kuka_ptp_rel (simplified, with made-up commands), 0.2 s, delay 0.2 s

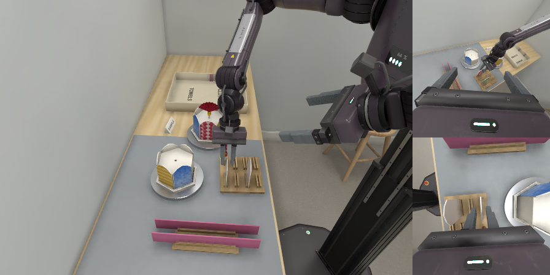R joints 79 64 -124 104 -34 -5 -125, 402 -257 116, 11 27 -96, 93 -36 0, 22. L joints 38 45 -35 144 -65 -22 -76, 363 -26 452, 35 -77 -54, -84 -51 19, 110. Torso joints 892. Base. Camera 686 308 757, -26 -72 -65, -94 33 1

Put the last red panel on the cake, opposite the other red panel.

R: GRIP(0.0)
